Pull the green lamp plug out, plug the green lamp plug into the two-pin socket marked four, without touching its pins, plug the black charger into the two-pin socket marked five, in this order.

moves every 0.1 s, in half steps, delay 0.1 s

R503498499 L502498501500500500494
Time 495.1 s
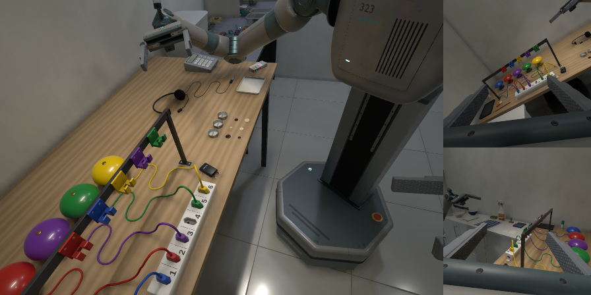C547 R452575409516507402402514485128e505618506 L555580286404513525528543586128e672636286

L492508502503502499500
L475524505505506496487
L450546510510510492500
L426564517515516488482
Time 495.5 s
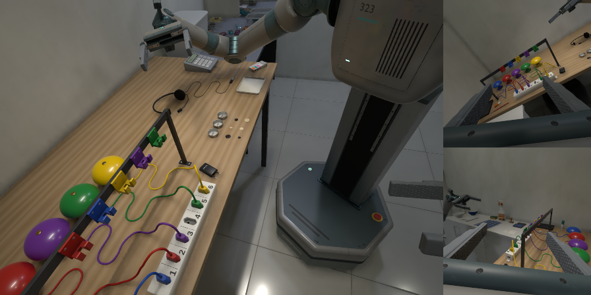C547 R452575409516507402402514485128e505618506 L552582286405513527530541586109e671636286

L409572528518518483500e423514482
L398570537519520479480e405510472
L394564547518518473500e393502466
L393558551516516470483e385494463
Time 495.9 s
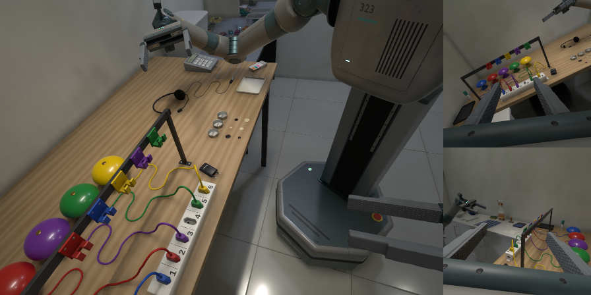C547 R452575409516507402402514485128e505618506 L537594291409519538542529586071e660639283

L392558553511510466500
L392562550506506466485
L394566547503500466500
L396570543501496467496
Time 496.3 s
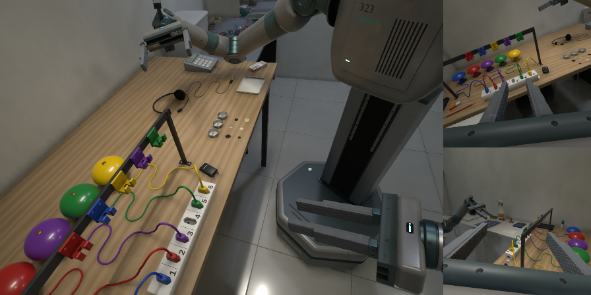C547 R452575409516507402402514485128e505618506 L519604299417532545551515584039e641638278

L399574543499492466500
L399576543498488467500
L401574547495484468500
L403572551494482469500e380510549
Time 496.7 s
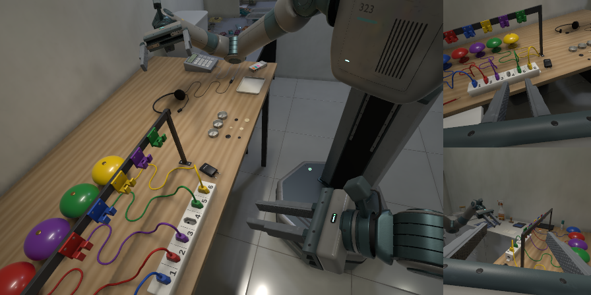C547 R452575409516507402402514485128e505618506 L501617306422547542550506586035e623637278

L404566556493480471500e365522585
L408558566493480471500e356532625
L419546566492480473500e363528639
L435532560494482477500e384518629
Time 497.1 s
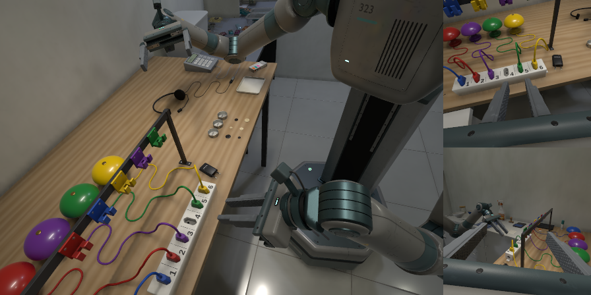C547 R452575409516507402402514485128e505618506 L485628316428561533542501591035e602640290

L459518543494486484500e420508593
L482508524
L494502508
hold
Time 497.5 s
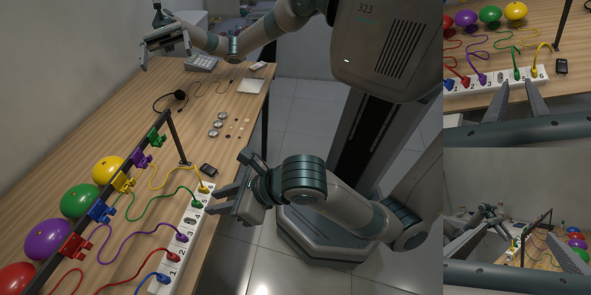C547 R452576409516507402402514485128e505618506 L478631323431568526535500594035e587643307

hold
hold
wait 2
L506496499
hold
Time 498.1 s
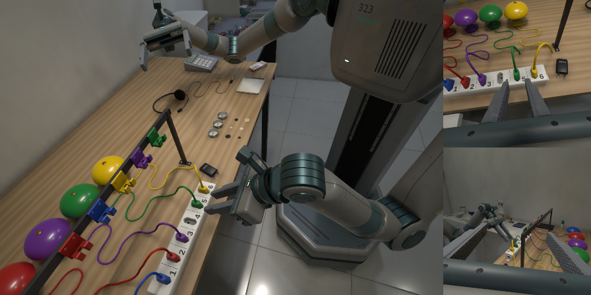C547 R452575409516507402402514485128e505618506 L478631323431568525535500594035e587643308

hold
hold
L500498500
L491504503e487502523
L477510509500500500497e476504546
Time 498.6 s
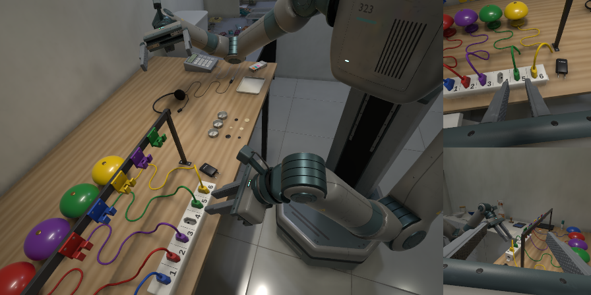C547 R452575409516507402402514485128e505618506 L478631323431568525535500594035e587643308

L463520516e466506569
L452524521500498500500e461502573
L449524521e463498559
L452520518500498500500
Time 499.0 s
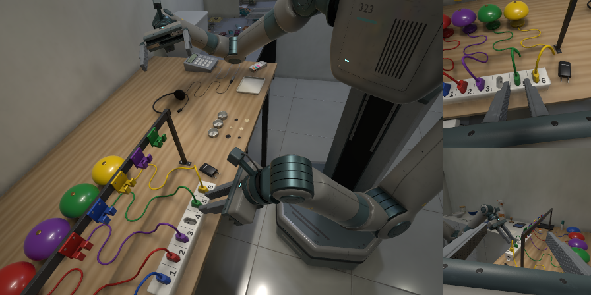C547 R452575409516507402402514485128e505618506 L473634325432568526535500594032e583644317

L465512513
L478506507
hold
hold
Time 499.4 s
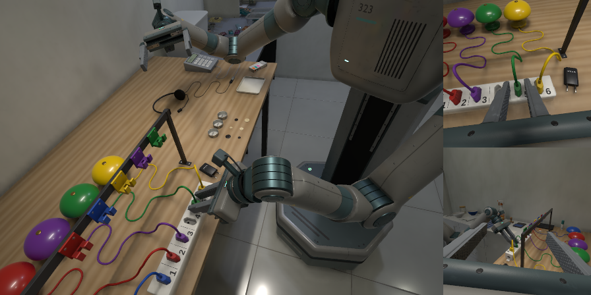C547 R452575409516507402402514485128e505618506 L466637327432568525535500594032e578643322

hold
L503498499500500500469
hold
hold
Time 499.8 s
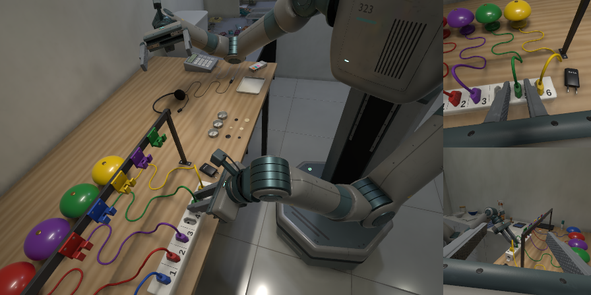C547 R452575409516507402402514485128e505618506 L465637328431568525534500594015e578643322

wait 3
L503486499
L503474499
L503460499
L503444499
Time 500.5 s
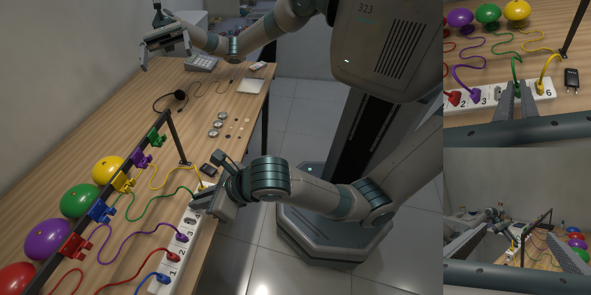C547 R452576409516507402402514485128e505618506 L465637328432569525534500594013e578642322

L504428501
L506432499
L503456499
L501474498
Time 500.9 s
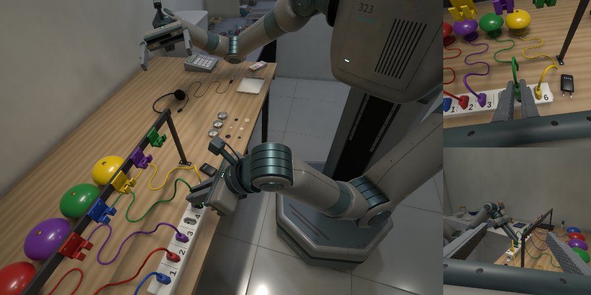C547 R453575409516507402402514485128e505618506 L466628328431568525534500594013e574639321

hold
hold
hold
hold
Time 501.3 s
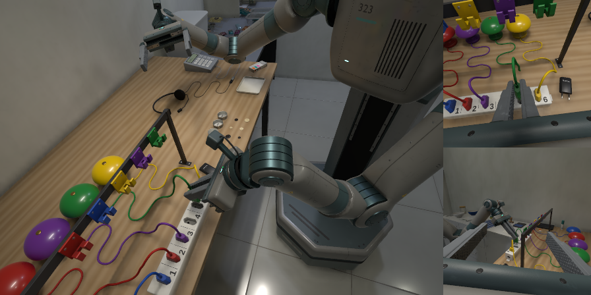C547 R452575409516507402402514485128e505618506 L466625327432568525534500594013e572637320

L497498486
L492496473
L485496451
L481498442e494480462
L484510448
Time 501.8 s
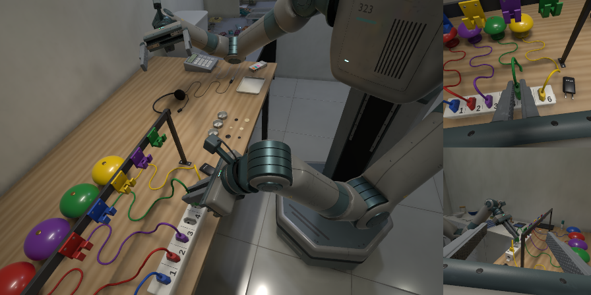C547 R452575409516507402402514485128e505618506 L464624324432569525534500594013e571636318

L490524462
L496536481
L500542493
L502540497
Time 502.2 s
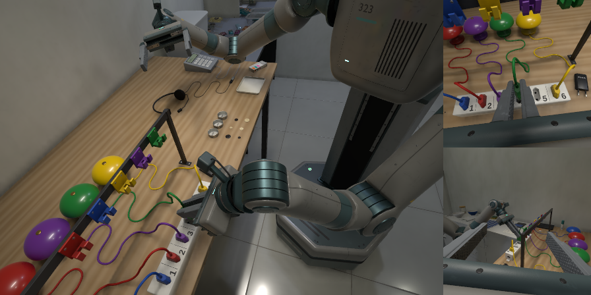C547 R452575409516507402402514485128e505618506 L462628317432569525535500594013e572635314

L503538499
L503534499
L503532499
L503534499
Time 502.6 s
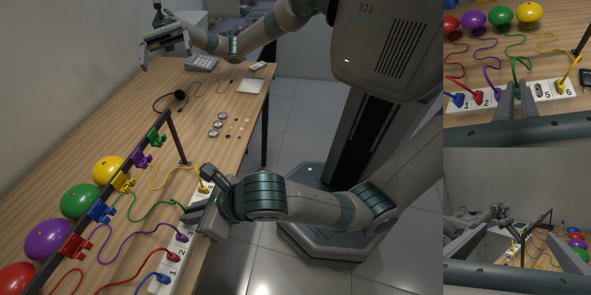C547 R452575409516507402402514485128e505618506 L461634317431568525535500594013e574638316

L503536499
L503530499
L503526499
L503512499
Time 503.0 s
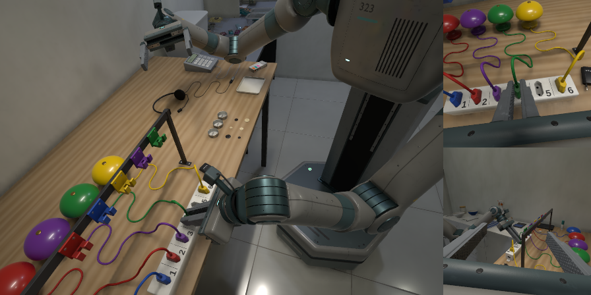C547 R453575409516507402402514485128e505618506 L461637317430567525534501594013e576639317

L503496499
L503494499
L503492499
L503492499500500500500
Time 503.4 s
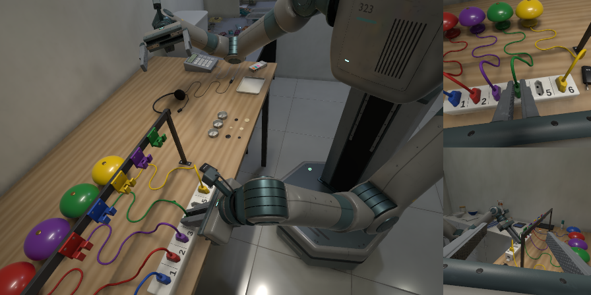C547 R452576409516507402402514485128e505618506 L461637317431568525534500594013e576639317

hold
hold
L503492499500500500519
hold
hold
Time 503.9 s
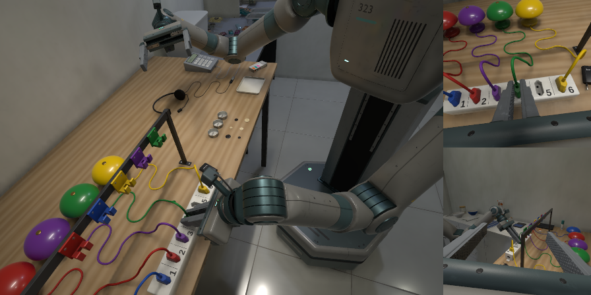C547 R452575409516507402402514485128e505618506 L461637317432568525534500594014e575639317

hold
L507498497
L524484492
L543466486e515504478
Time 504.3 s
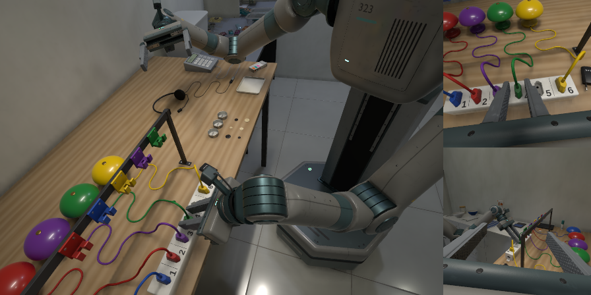C547 R452575409516507402402514485128e505618506 L462636316432569525534500594032e575638316

L559452480
L562450476
L546462482
hold
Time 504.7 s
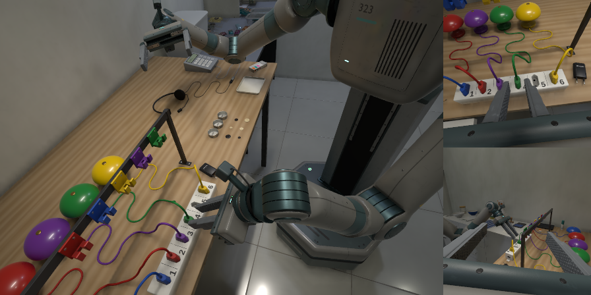C547 R452575409516507402402514485128e505618506 L470629313431568525534500594032e578639313

hold
hold
hold
hold
L512490522499506504503
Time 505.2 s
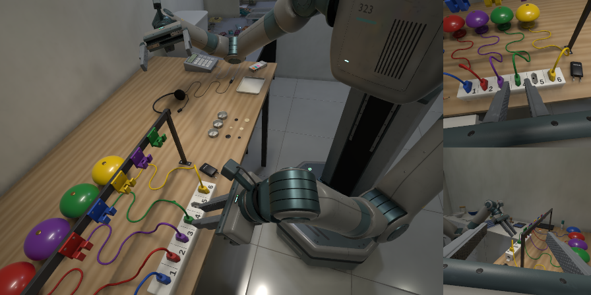C547 R452575409516507402402514485128e505618506 L472628313432569525534500594032e578639312

L521484548498512506508
L532478584496522509500
L537474609493528510508
L539474628493534510500e502512530
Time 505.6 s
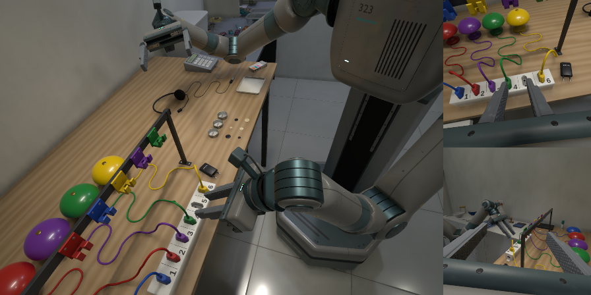C547 R452575409516507402402514485128e505618506 L475626321431567529541502591048e579641314

L538480634494538506508e497506529
L538492637496536499500e492504533
L536512630497532493500
L520548610499524487500
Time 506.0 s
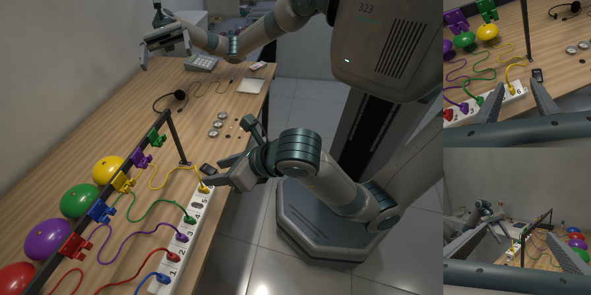C547 R452575409516507402402514485128e505618506 L481623343436566540558507581056e579642319

L501576585501518484500
L486586553503510485500
L480574530502504489500
L487548513
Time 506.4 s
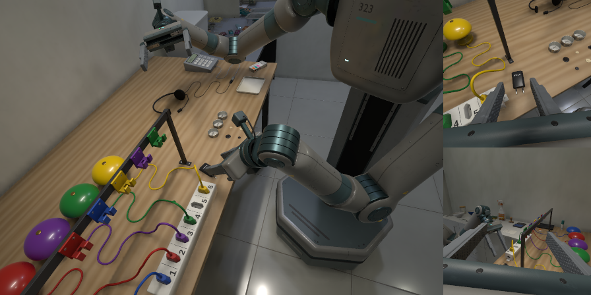C547 R452576409516507402402514485128e505618506 L481635356446571546566502575056e579644326

L492522504499500497500
hold
hold
L503498499
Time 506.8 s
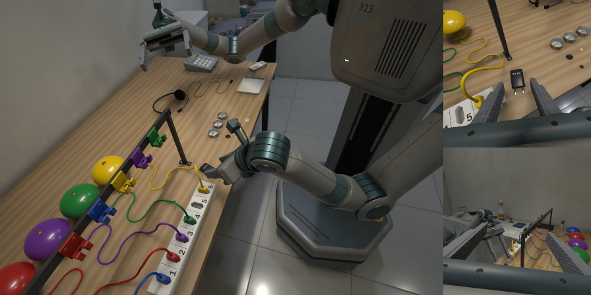C547 R452575409516507402402514485128e505618506 L479639357448572546566500575056e580645327

hold
L494508508500498500496
L474528524502496501500
L465540534
L464542531500496500500
